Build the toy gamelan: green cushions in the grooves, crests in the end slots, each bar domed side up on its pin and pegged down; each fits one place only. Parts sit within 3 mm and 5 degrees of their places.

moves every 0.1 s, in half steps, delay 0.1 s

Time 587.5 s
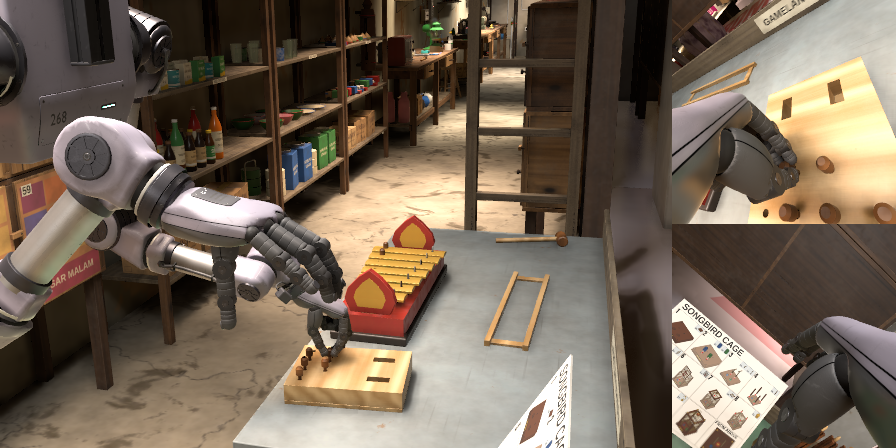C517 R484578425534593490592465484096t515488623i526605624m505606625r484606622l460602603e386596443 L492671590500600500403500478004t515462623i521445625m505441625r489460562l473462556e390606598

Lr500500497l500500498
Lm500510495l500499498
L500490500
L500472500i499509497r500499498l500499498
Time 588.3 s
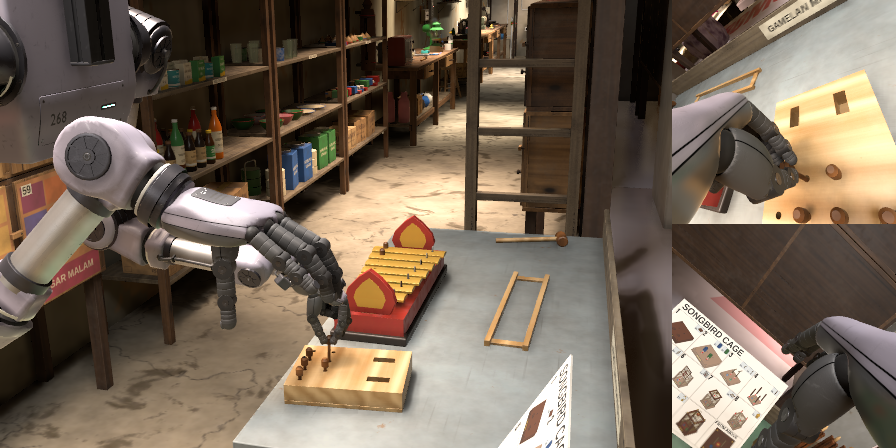C517 R484578425534593490592465484096t515488623i526605624m505606625r484606622l460602603e386596443 L492661590500600500403500478004t515463624i521446625m505442625r488459557l473461552e388605598

L543412533500494500500
L558420548500492500500
L568434561500490500500
L572444568500490500500
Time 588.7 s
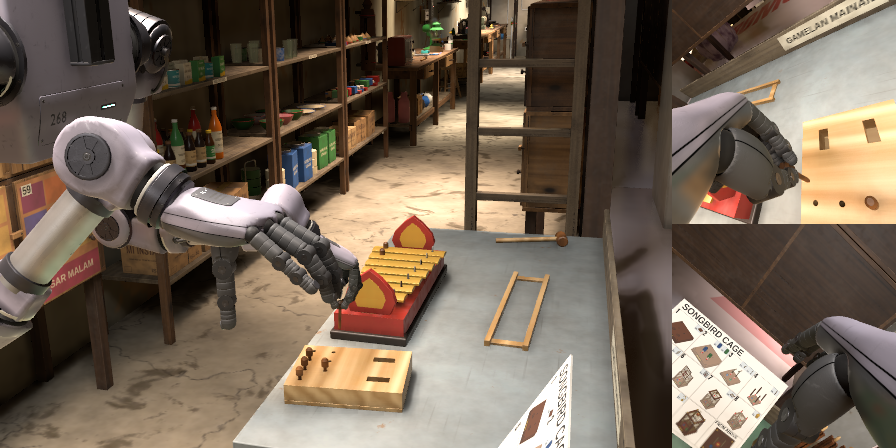C517 R484578425534593490592464484096t515488623i526605624m505606625r484606622l460602603e386596443 L501645598500600500404500473004t515463624i521446625m505442625r488458556l472460551e400606610

L571454574500488500500
L567464579500488500500
L565470586500488500500
L562474592502486500500
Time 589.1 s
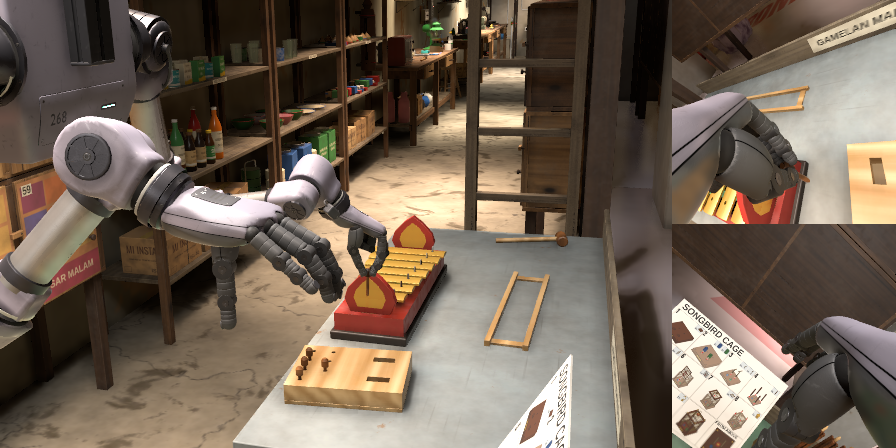C517 R484578425534593490592464484096t515488623i526605624m505606625r484606622l460602603e386596443 L514636612500600499406500466004t515463624i521446625m505442625r488458556l472460551e413602627

L554478596502486500500
L547482601500486500500
L539488603500486500500
L532492606500486500500
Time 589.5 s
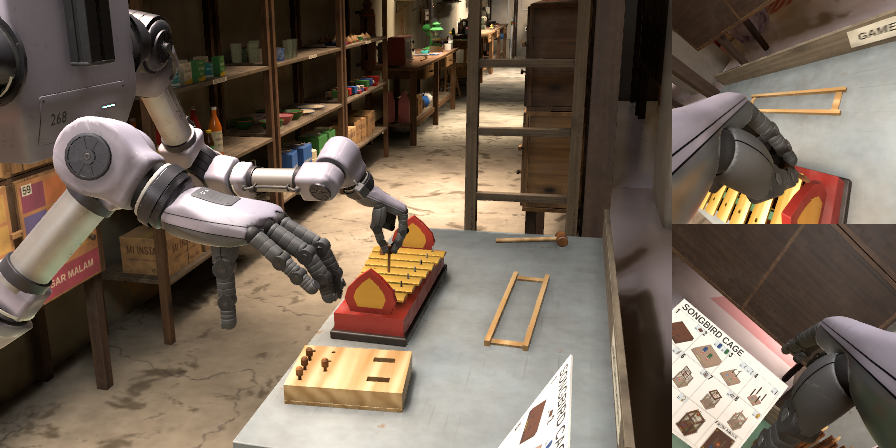C517 R484578425534593490592464484096t515488623i526605624m505606625r484606622l460602603e386596443 L525632632500600500410500457004t515463624i521446625m505442625r488458556l472460551e424589646

L523496605500486500500
L517500613502486498500
L508504612502486498500
L500508610500486500500
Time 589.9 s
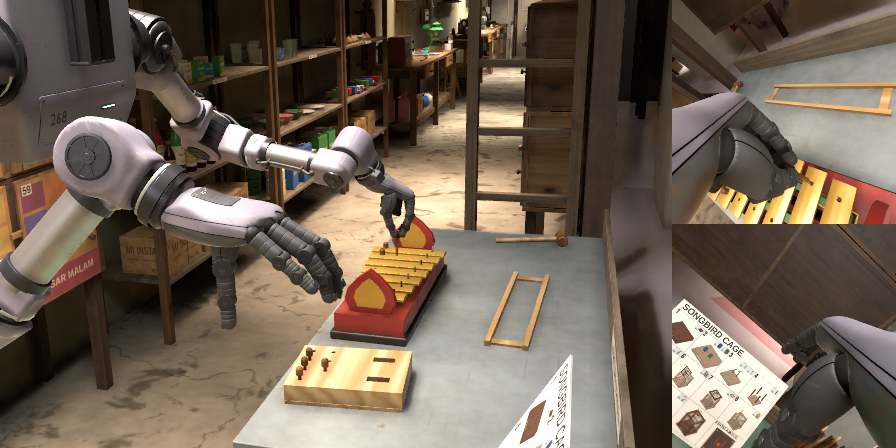C517 R484578425534593490592464484096t515488623i526605624m505606625r484606622l460602603e386596443 L531631657500600500415500447004t515463624i521446625m505442625r488458556l472460551e429570663

L494512613500486500500
L488516610502488500500
L481522609502488500500
L477528606500488500500
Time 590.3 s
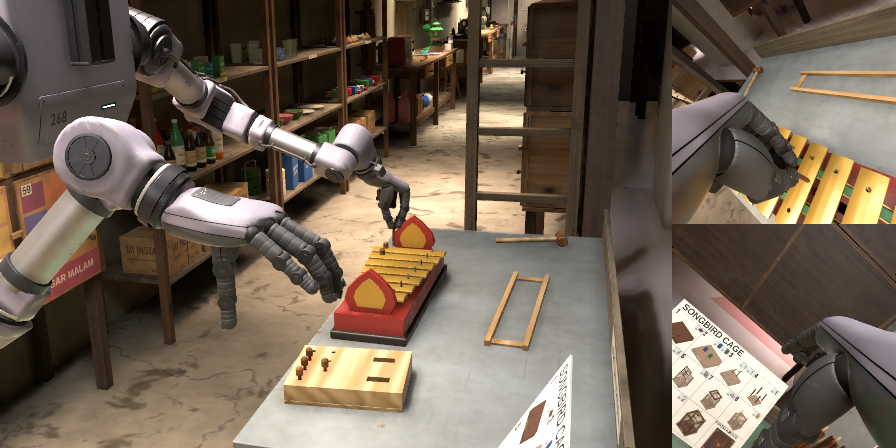C517 R484578425534593490592464484096t515488623i526605624m505606625r484606622l460602603e386596443 L529634681500600500421500439004t515463624i521446625m505442625r488458556l472460551e430560668

L473536598500488500500t500484494r500499500
L474544588502490500500
L478550569502492498500
L485552541
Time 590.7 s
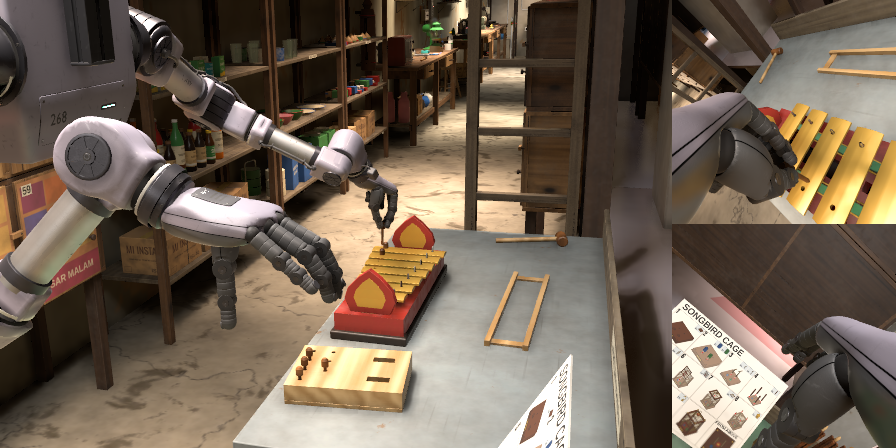C517 R484578425534593490592465484096t515488623i526605624m505606625r484606622l460602603e386596443 L523642701500600499426499433004t514463624i521446625m505442625r488457556l472460551e430565666

L493540518502498500500
L497520505
L500504500
hold
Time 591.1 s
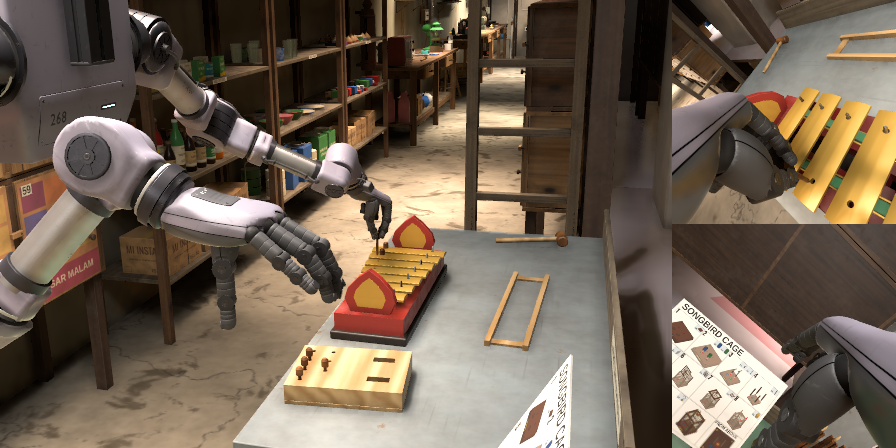C517 R484578425534593490592464484096t515488623i526605624m505606625r484606622l460602603e386596443 L522648705500600500427500432004t514463624i521446625m505442625r488457556l472460551e431570663

hold
hold
hold
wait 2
L500504500
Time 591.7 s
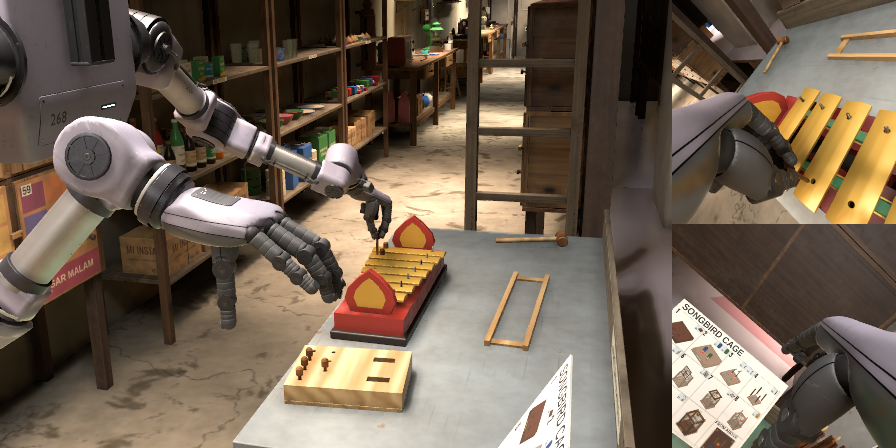C517 R484578425534593490592465484096t515488623i526605624m505606625r484606622l460602603e386596443 L522648704500600500427500432004t514463624i521446625m505442625r488457556l472460551e431570662

L502508500500500498500
L502510500499500496500
L500512500
L500512502
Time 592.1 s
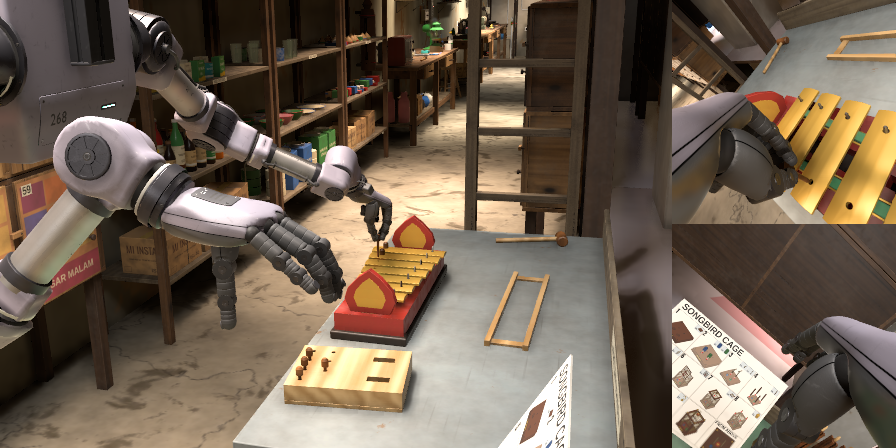C517 R484578425534593490592465484096t515488623i526605624m505606625r484606622l460602603e386596443 L522650704502600500427501432004t514463624i521446625m505442625r488457556l472460551e431572661

L502510500502500500500
L502508500
L498508500
L498506500
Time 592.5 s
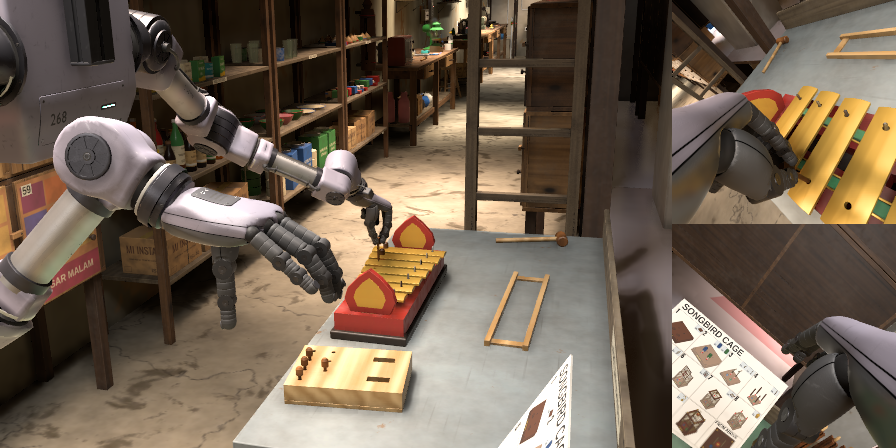C517 R484578425534593490592465484096t515488623i526605624m505606625r484606622l460602603e386596443 L522652705502600501427502432004t514463624i521446625m505442625r488457556l472460551e432574660

L500506500
L502508500
L500510500
L500512500
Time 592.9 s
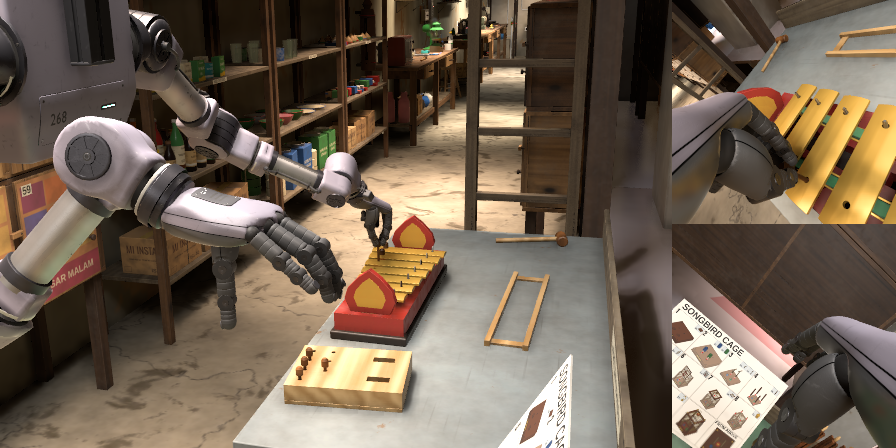C517 R484578425534593490592464484096t515488623i526605624m505606625r484606622l460602603e386596443 L522654705502600501427502432004t514463624i521446625m505442625r488457556l472460551e433575658

L500512500
L500512498t502484494i499507497m500511494
L500510500
L500510500
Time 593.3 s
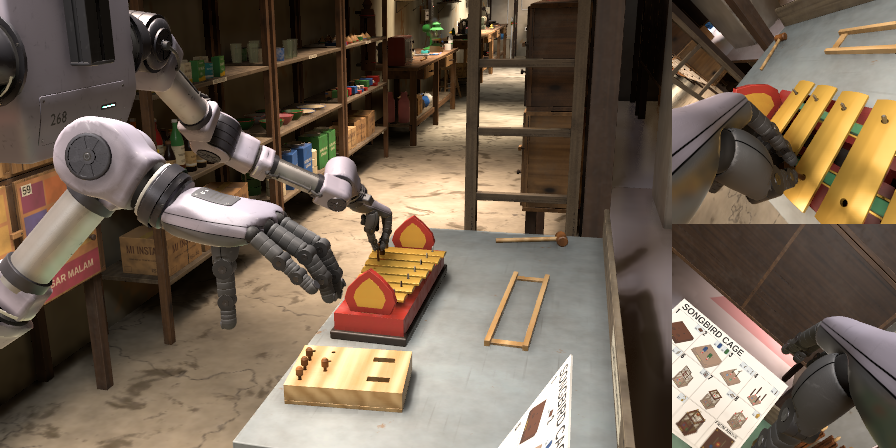C517 R484578425534593490592465484096t515488623i526605624m505606625r484606622l460602603e386596443 L522656705502600501427502432004t514463624i521446625m505442625r488457556l472460551e434577656

L500508500
L498508500
L500506500
L500506500
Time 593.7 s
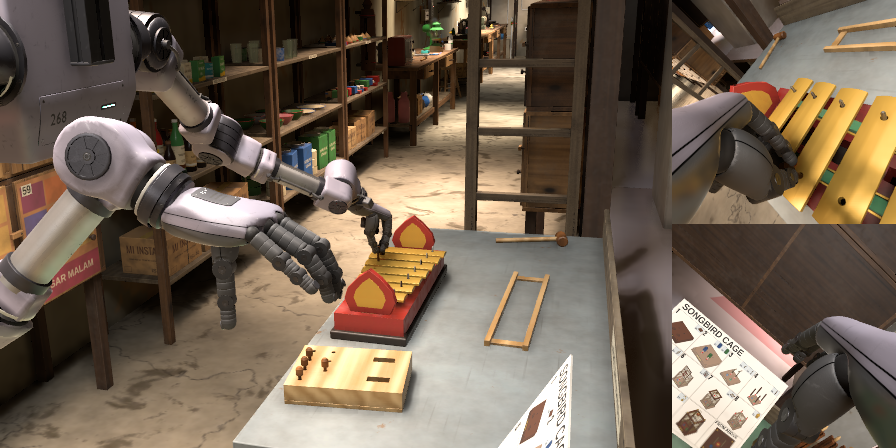C517 R484578425534593490592465484096t515488623i526605624m505606625r484606622l460602603e386596443 L522658705502600501427502432004t514463624i521446625m505442625r488457556l472460551e435578655

L500508500
L500510500
L500512500
L500512500
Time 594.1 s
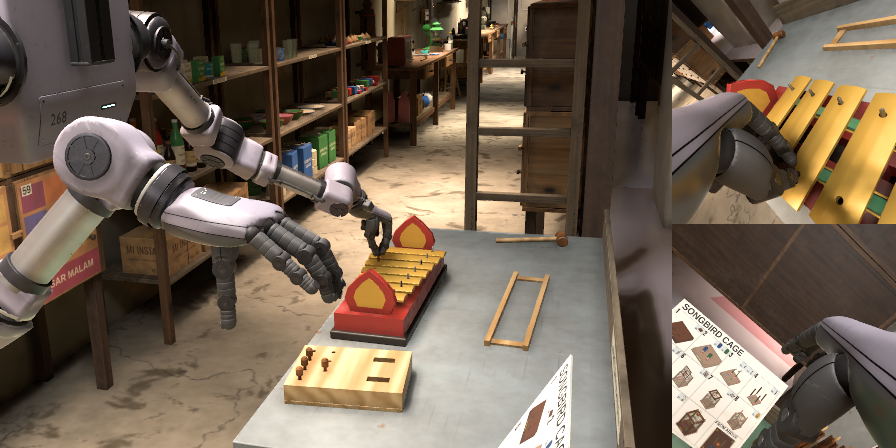C517 R484578425534593490592465484096t515488623i526605624m505606625r484606622l460602603e386596443 L522660705502600501427502432004t514463624i521446625m505442625r488457556l472460551e436579653

L500512500
L500512500
L500510500
hold
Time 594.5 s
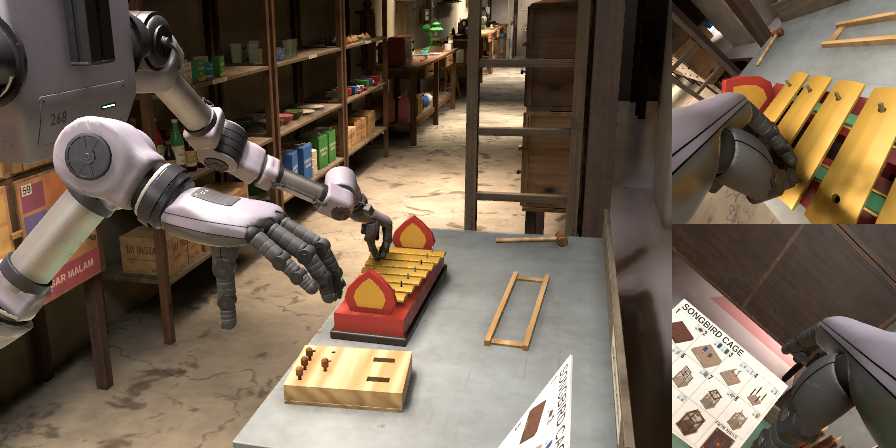C517 R484578425534593490592464484096t515488623i526605624m505606625r484606622l460602603e386596443 L522662704502600500427502432004t514463624i521446625m505442625r488457556l472460551e437581652

L498502500
hold
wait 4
L498502502
hold
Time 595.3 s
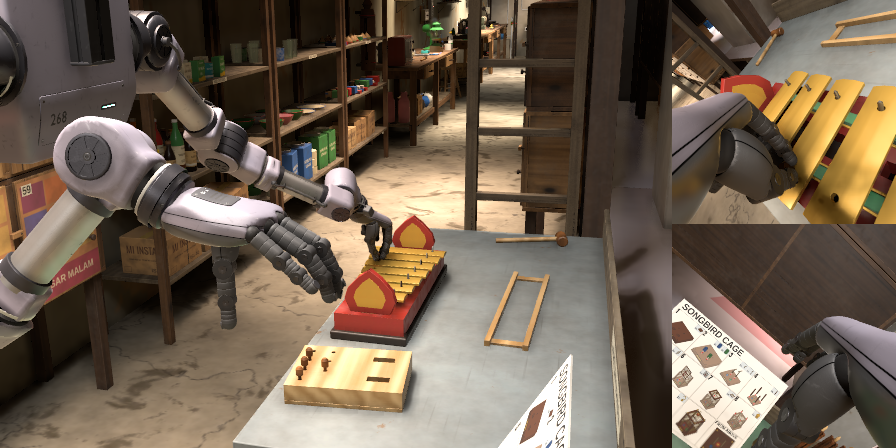C517 R484578425534593490592464484096t515488623i526605624m505606625r484606622l460602603e386596443 L522662704502600501427502432004t514463624i521446625m505442625r488457556l472460551e438581651

hold
L498500500t502485494m500510495
L498502500t501493498i500503499m500505498
Lt500501500i500499500m500501500
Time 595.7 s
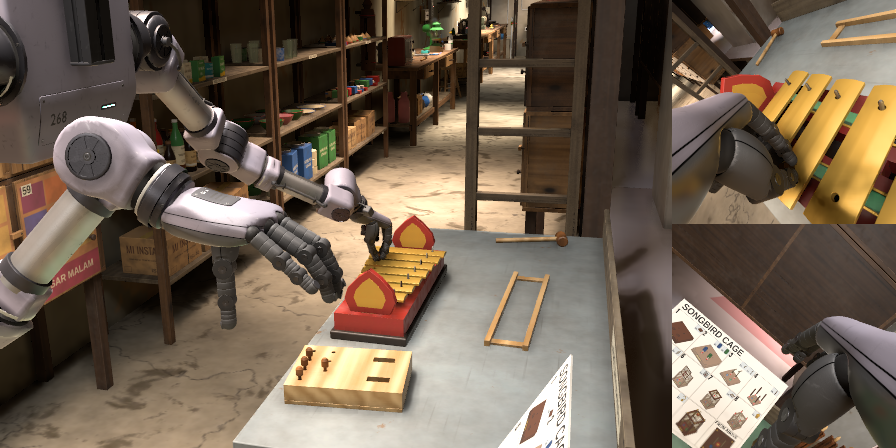C517 R484578425534593490592464484096t515488623i526605624m505606625r484606622l460602603e386596443 L522662705502600501427502432004t514463624i521446625m505442625r488457556l472460551e438581651

Lm500499500
Li500499500
Lt500501500i500499500m500499500
Li500499500m500499500
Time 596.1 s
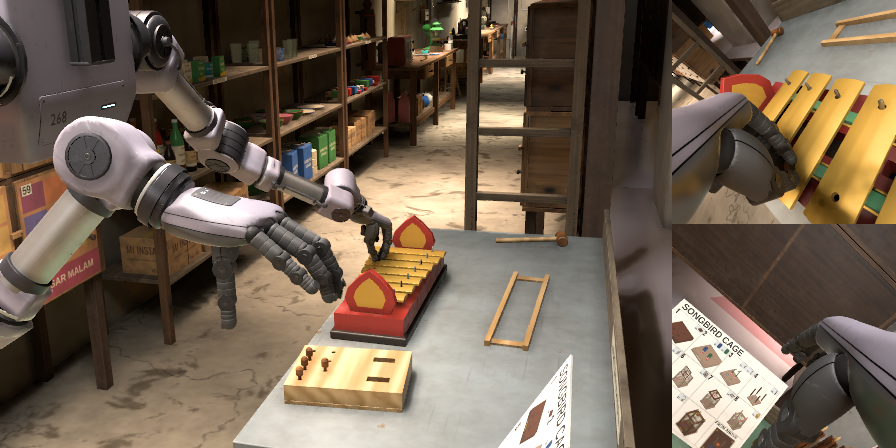C517 R484578425534593490592464484096t515488623i526605624m505606625r484606622l460602603e386596443 L522663705502600501427502432008t514465624i521444625m505440625r488457556l472460551e438581651

Lt500506500i501494500m500495500r500501501l500500501
Lt500507500i501489499m500492499r500502505l500501504
L500498500t500502500i501493500m500498500r500501505
L500478500t500502500i500495500m500498500r500501505l500501504
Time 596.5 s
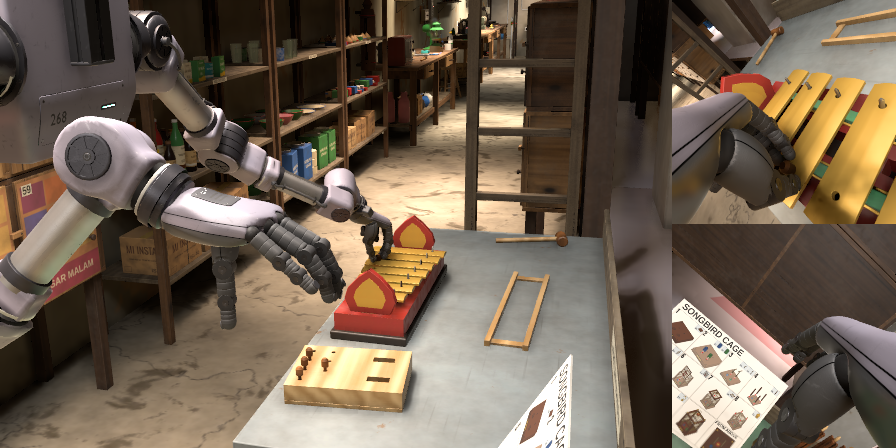C517 R484578425534593490592465484096t515488623i526605624m505606625r484606622l460602603e386596443 L522663705502600501427502432021t514471624i522435625m505434625r488459560l473461554e438581651

L499456494t501502501i500498501m500499501r500501505l500501504
L494438477500502500500m500499500r500501505
L489434449500506500500t500502500l500501503
L484442422498510500500
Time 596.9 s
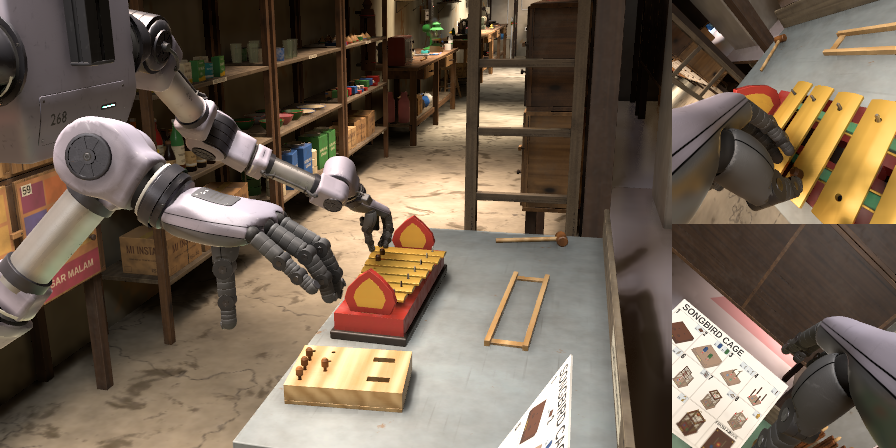C517 R484578425534593490592465484096t515488623i526605624m505606625r484606622l460602603e386596443 L521651700502600501426503433024t515472625i522433626m505434625r489460565l473462559e428572662

L478454402498514500500
L476468393498514500500
L474476393496514503500
L476482393496514503500
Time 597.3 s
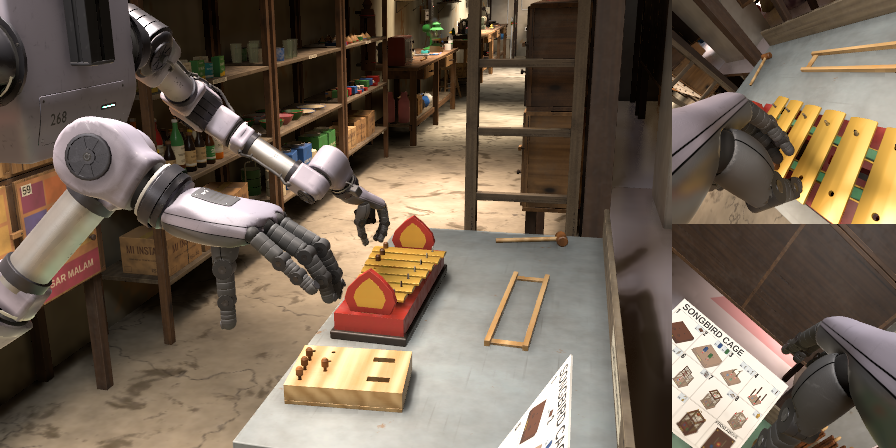C517 R484578425534593490592465484096t515488623i526605624m505606625r484606622l460602603e386596443 L516644679502600501420502440024t515473624i522433626m505434625r489460566l473462559e421559671

L476486391498516502500
L475492389498516500500
L477494395498514500500
L479496410498512500500
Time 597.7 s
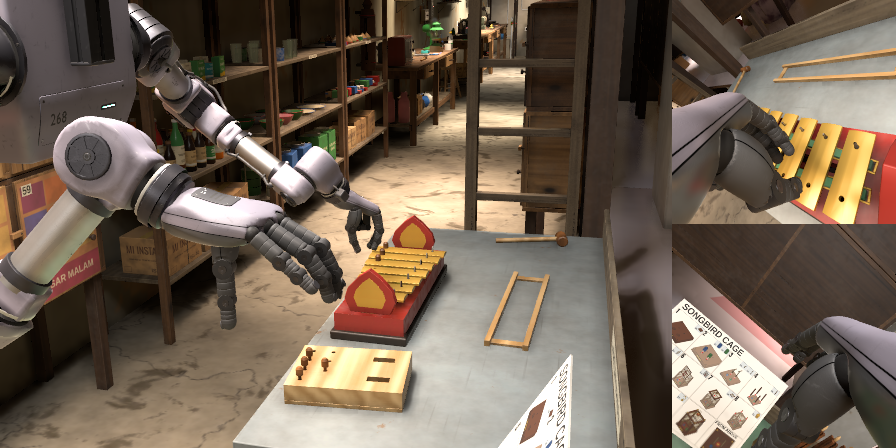C517 R484578425534593490592465484096t515488623i526605624m505606625r484606622l460602603e386596443 L511641656502600500414502449024t515473624i522433626m505434625r489460566l473462559e417563669

L484498426498510502500
L490502457
hold
L500500500
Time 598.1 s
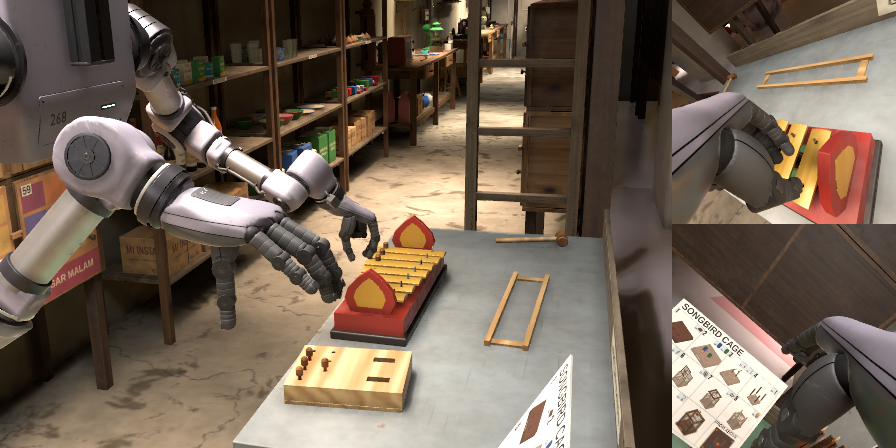C517 R484578425534593490592464484096t515488623i526605624m505606625r484606622l460602603e386596443 L509641646501600500412501453024t515473624i522433626m505434625r489460566l473462559e413571664

hold
hold
hold
L502500500
hold
